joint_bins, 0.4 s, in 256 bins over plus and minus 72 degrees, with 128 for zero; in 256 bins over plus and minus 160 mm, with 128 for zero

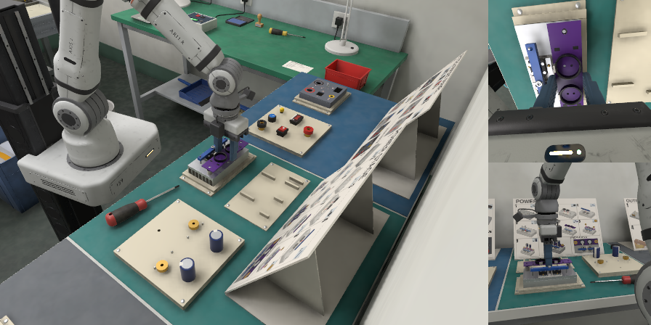R joints -9 12 121 0 47 -67, 471 66 70, 0 0 -100, 97 -24 0, 39. Torso joints 418. Camera 790 -610 671, -28 71 -65, 92 39 3

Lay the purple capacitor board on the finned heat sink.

128 129 129 128 126 128 77 128
